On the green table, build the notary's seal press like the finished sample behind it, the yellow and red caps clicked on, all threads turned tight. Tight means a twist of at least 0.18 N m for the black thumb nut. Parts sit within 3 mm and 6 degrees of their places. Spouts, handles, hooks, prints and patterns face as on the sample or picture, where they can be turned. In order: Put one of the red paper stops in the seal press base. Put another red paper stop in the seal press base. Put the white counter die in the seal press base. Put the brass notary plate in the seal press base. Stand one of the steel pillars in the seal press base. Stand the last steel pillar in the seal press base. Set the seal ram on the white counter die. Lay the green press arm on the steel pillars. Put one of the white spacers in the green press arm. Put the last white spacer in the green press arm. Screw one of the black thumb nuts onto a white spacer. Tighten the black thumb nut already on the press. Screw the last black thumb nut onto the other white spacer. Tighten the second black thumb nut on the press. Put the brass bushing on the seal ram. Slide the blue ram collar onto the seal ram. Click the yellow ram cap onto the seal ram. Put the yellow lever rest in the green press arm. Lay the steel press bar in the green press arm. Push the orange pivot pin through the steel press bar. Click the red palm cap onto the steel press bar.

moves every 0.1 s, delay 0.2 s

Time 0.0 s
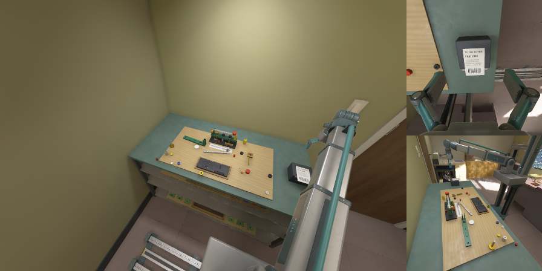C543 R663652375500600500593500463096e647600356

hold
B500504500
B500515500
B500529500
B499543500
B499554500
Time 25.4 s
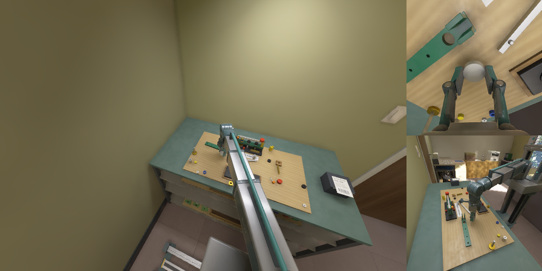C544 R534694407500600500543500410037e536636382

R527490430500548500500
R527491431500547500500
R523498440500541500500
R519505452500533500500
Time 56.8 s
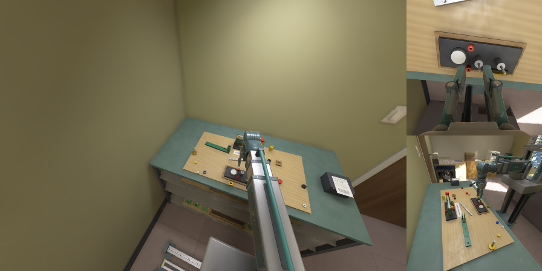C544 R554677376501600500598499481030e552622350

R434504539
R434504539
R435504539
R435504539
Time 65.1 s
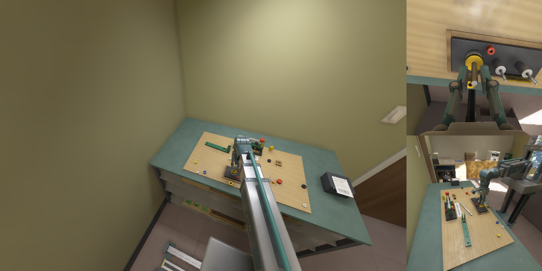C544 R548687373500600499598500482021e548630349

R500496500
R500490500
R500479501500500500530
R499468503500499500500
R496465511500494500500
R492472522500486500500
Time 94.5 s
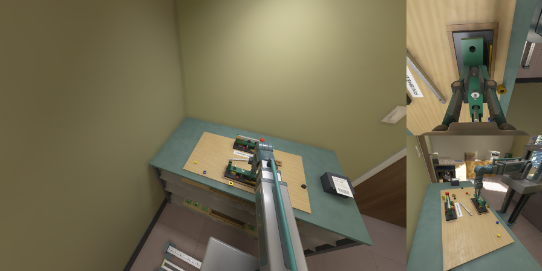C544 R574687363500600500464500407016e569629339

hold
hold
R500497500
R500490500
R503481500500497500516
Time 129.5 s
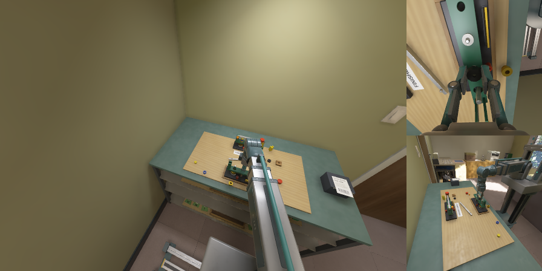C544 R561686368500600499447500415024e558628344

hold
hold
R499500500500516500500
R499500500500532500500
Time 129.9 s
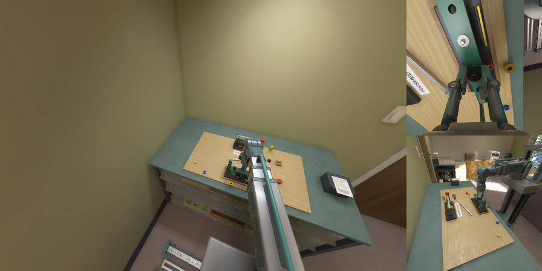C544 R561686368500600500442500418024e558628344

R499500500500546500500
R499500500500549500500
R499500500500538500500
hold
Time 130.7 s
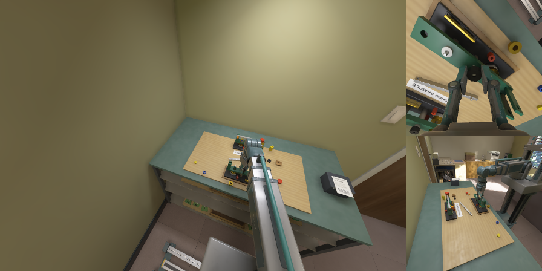C544 R561686368500600500407500463024e558628344

R499500501500515500500
R499500501500529500500
R499500501500529500500
hold
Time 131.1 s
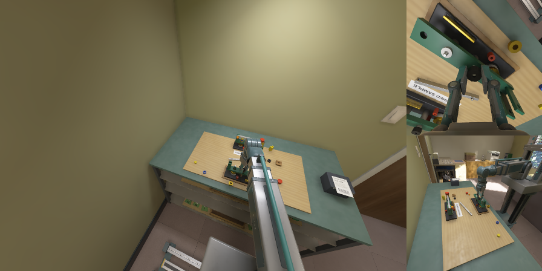C544 R561686368500600500405500470024e558628344

hold
hold
hold
hold
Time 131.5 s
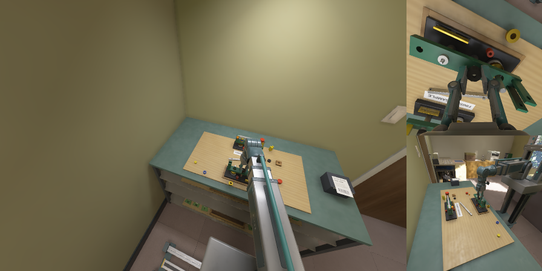C544 R560686368500600500400500491024e558628344

R499500501500500500511
hold
hold
hold
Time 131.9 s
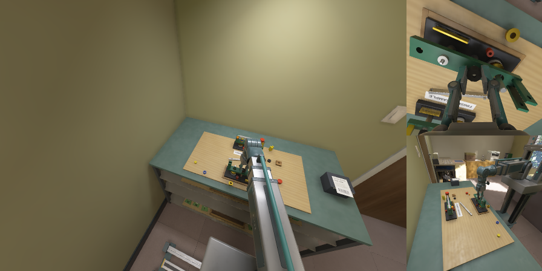C544 R560686368500600500400500492025e558629344

R500499500
hold
R500500500500496500500
R500500500500477500500
R500500500500455500500
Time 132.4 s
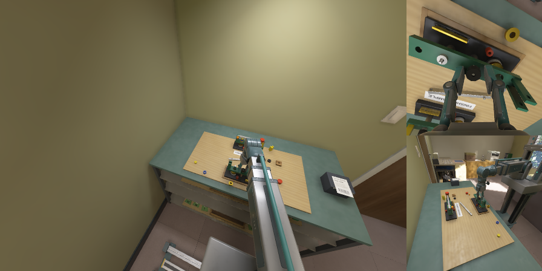C544 R560686369500600500400500491035e558628344

R500500500500437500500
R500500500500429500500
R500500500500426500500
R500500500500424500500
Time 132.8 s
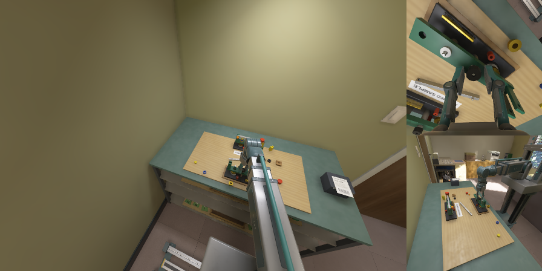C544 R560686369500600500414500449035e558628344

R500500500500423500500
R500500500500423500500
R500500500500423500500
R500500500500424500500
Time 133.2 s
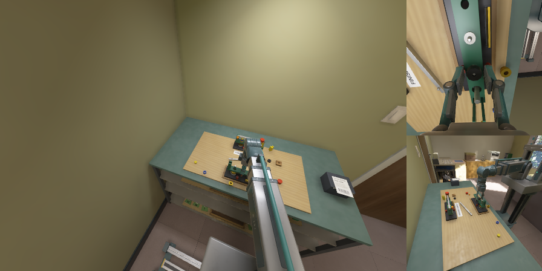C544 R560686369500600500477500403035e558628344

R500500500500424500500
R500500500500427500500
R500500500500446500500
R500500500500468500500
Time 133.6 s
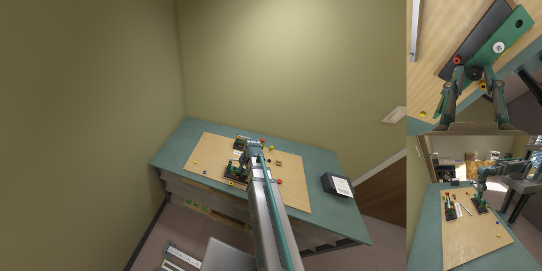C544 R560686369500600500555500416035e558628344

hold
R500500500500495500465
hold
hold
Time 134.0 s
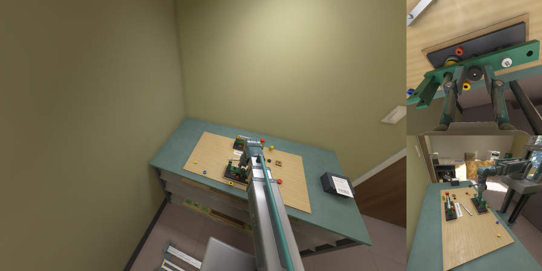C544 R560686369500600500582500442035e558628343

hold
hold
hold
R500500500500503500500
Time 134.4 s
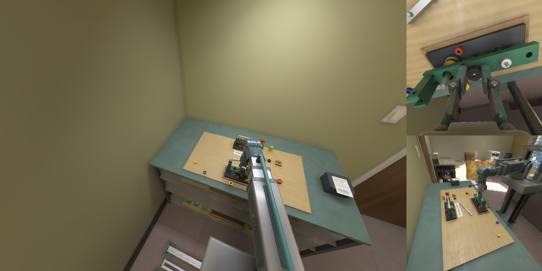C544 R560686368500600500582500443024e558628343

R500500500500519500500
R500500500500538500500
R500500500500554500500
R500500500500561500500
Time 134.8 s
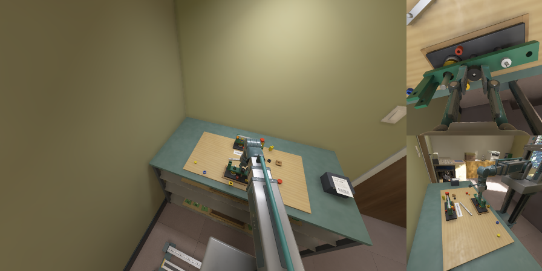C544 R560686368500600500577500436023e558628343

R500500500500564500500
R500500500500562500500
R500500500500547500500
hold
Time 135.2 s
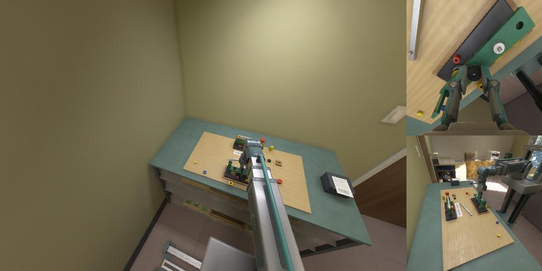C544 R560686368500600500524500403023e558628344

hold
hold
hold
hold
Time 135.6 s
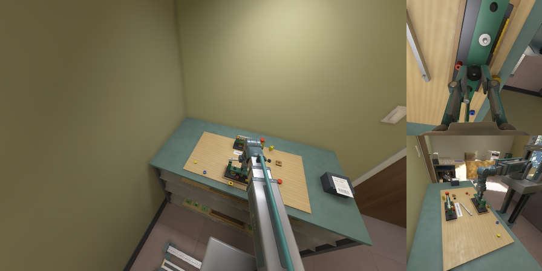C544 R560686368500600500493500400023e558628344

R500500500500502500512
hold
hold
hold
hold
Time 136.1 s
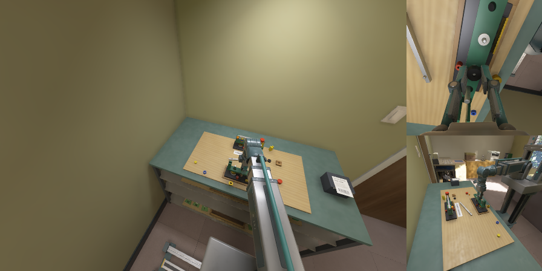C544 R560686368500600499492499400026e558629344

hold
R500499500
R500494500
R501487501500499500508
R506479503500495500500
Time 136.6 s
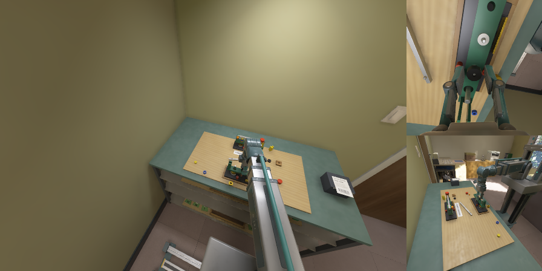C544 R560686369500600500491500400035e558628344

R513475507500490500500
R526479514500480500500
R539488521500470500500
R550499527500462500500
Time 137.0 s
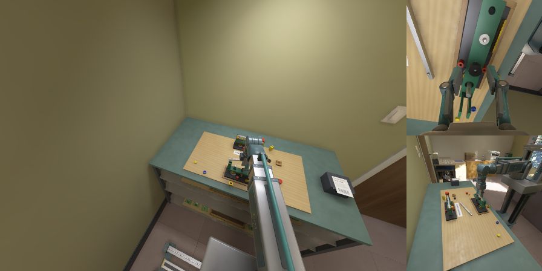C544 R563680370500600500497500400043e560623346

R557509531500457500500
R560516532500454500500
R560521533500453500500
R560523532500453500500
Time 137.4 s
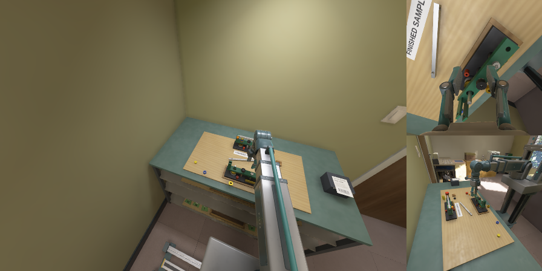C544 R577679378500600500536500407043e574623355

R560524533500453499500
R561524532500453499500
R560524532500453499500
R558523531500455500500
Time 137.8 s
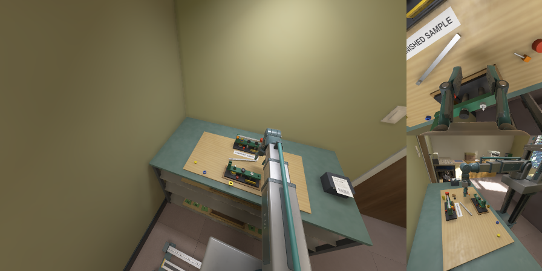C544 R596686388500600500576500435043e590630366

R553523529500458500500
R543518523500467500500
R531513516501476500500
R518508509501486499500
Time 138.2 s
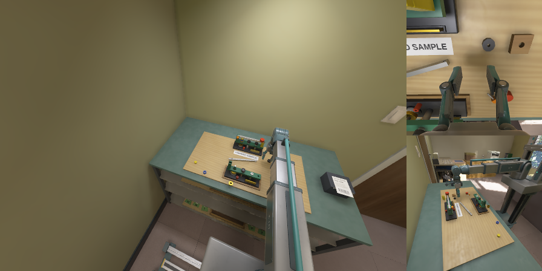C544 R613693398500600500597500477043e605636376

hold
hold
R501500500500499500500
R500500500
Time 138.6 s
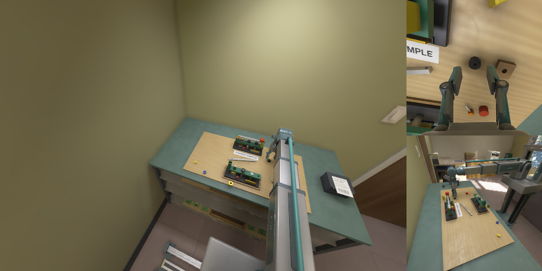C544 R619696401500600500600500493043e609637378

hold
R500501500
R500504500500499500500
R500509500500497500500
R500516500500496500500
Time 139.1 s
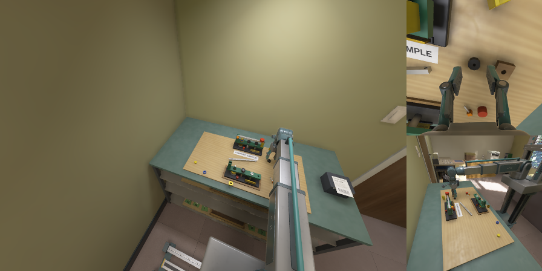C544 R619696401500600500600500494043e609638378

R500520500500495500500
R500519501
R500516500
R500510500
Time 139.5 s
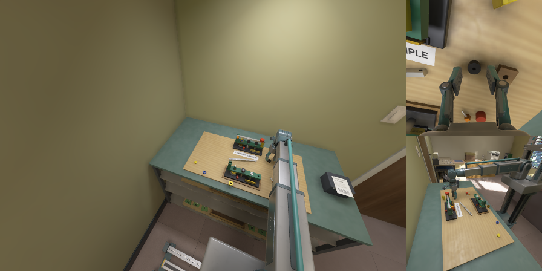C544 R620701401500600500600500498043e610642378

hold
hold
R500500500500500500460
R500500500500500500460
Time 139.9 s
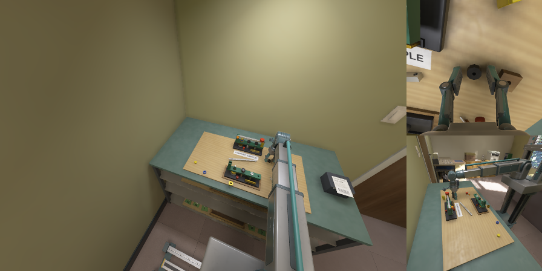C544 R620704401500600500600500499043e610644378

R500500500500500500460
hold
R500500500500500500463
hold
hold
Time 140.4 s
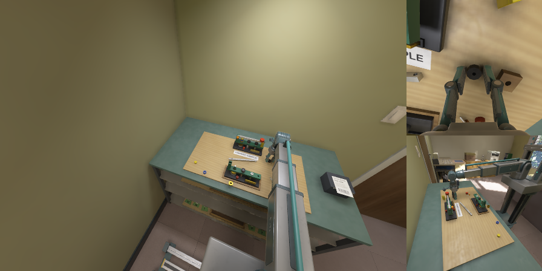C544 R620704401500600500600500499025e610644378

hold
hold
hold
R500494500
R499487499500498500500
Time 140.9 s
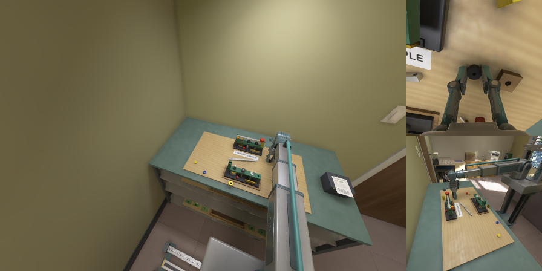C544 R620704401500600500600500499025e610644378

R495480496500492500500
R490477492500484500500
R483479487500472500500
R478482483500463500500
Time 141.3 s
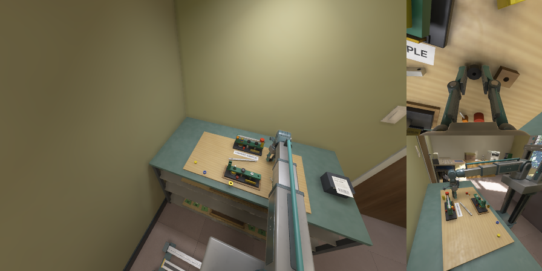C544 R618699400500600500600500505025e608640377

R475484480500456500500
R473485478500453500500
R472486477500452500500
R472487477500452500500
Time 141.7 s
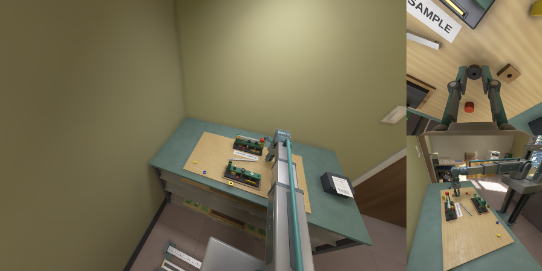C544 R611694394500600500589500546025e602635371

R472487477500451500500
R472487478500451500500
R472486477500451500500
R472486477499451500500
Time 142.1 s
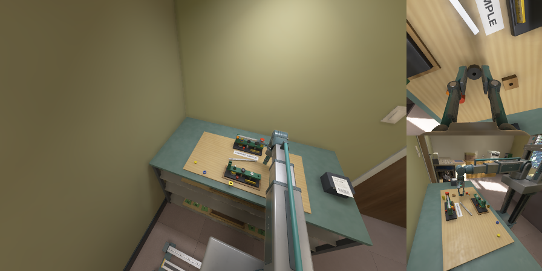C544 R603689387500600501554500584025e594632363

R471486477499451500500
R471487477500451500500
R472487477500451500500
R472486477500451500500
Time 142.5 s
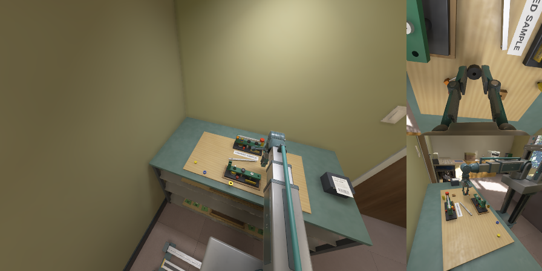C544 R594685380500600500505500600025e586628356

R472486478500451500500
R472487478500451500500
R472487478500451500500
R472488477500452500500
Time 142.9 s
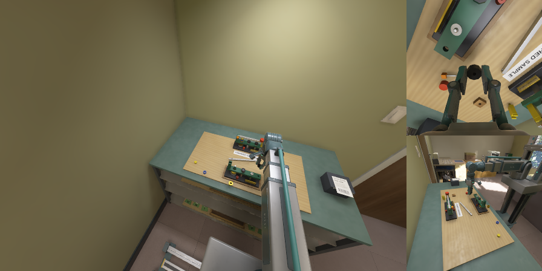C544 R585681373500600500454500589025e578624349

R473492478500454500500
R475498479499457501500
R481504484499466501500
R487508489500476501500
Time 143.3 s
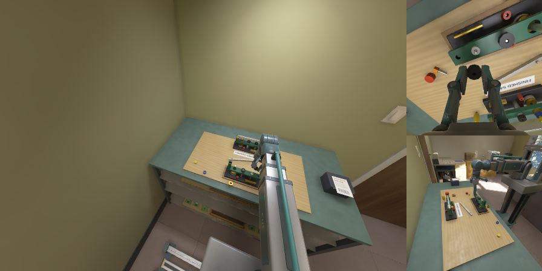C544 R577678366500600500417500556025e571622342

R493508495500487500500
R496505498
hold
R499501499500499500500
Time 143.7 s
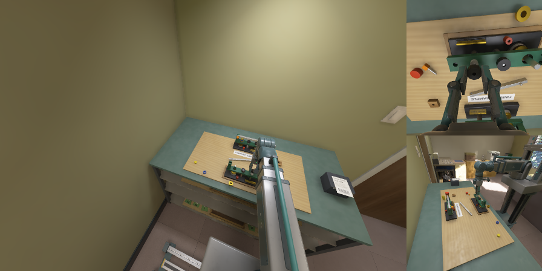C544 R574680364500600500408500538025e568624339

hold
R500500500
hold
hold
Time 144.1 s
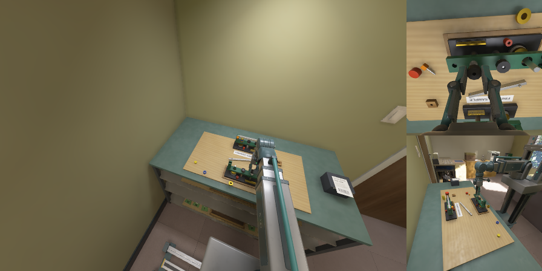C544 R573680364500600500407500537025e568624339

hold
R500502500
R501505500
R501508500
R500509500
R500509500
R500508500
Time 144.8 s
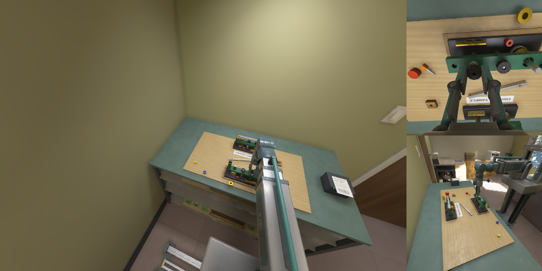C544 R574682364500600500407500537025e569626339

hold
hold
hold
R500502500500522500500
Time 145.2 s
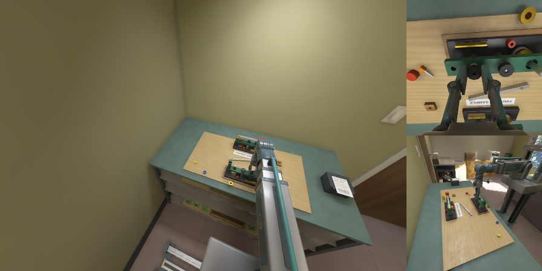C544 R574684364500600500407500537025e568627339

R500502500500544500500
R499502500500562500500
R499502500500570500500
R499502500500573500500
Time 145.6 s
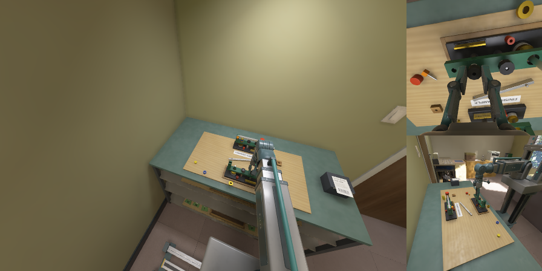C544 R574684364500600500419500559025e569627339

R500501500500575500500
R500501500500575500500
R500501500500575500500
R499501500500575500500
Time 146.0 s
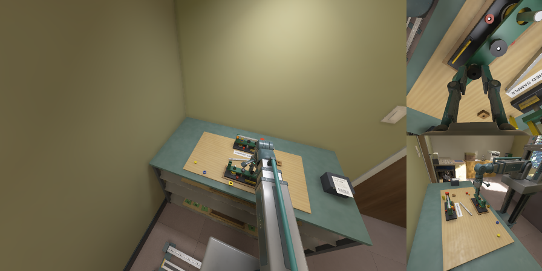C544 R574684364500600500482500598025e568627339

R499501500500575500500
R499501500500575500500
R500501500500575500500
R500501500500575500500
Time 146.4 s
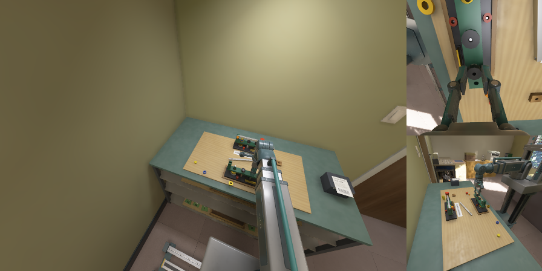C544 R574684364500600500557500582025e568627339

R500501500500575500500
R500501500500575500500
R499501500500575500500
R499501500500575500500
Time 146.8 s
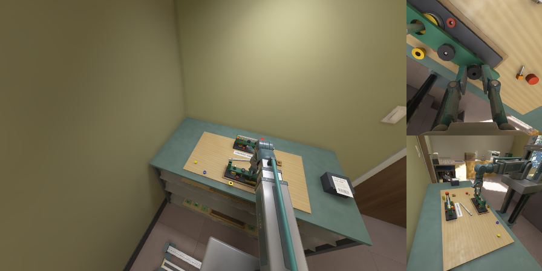C544 R574684364500600500599500517025e568627339

R499501500500575500500
R500501500500575500500
R500501500500575500500
R500501500500575500500
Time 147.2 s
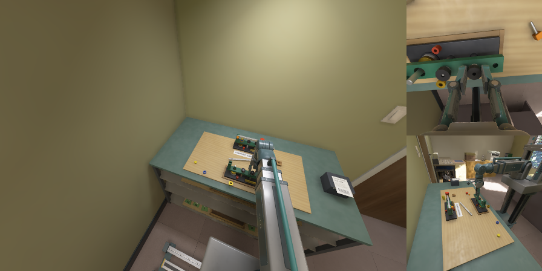C544 R574684364500600500581500442025e568627339

R500501500500575500500
R500501500500575500500
R499501500500575500500
R499501500500575500500
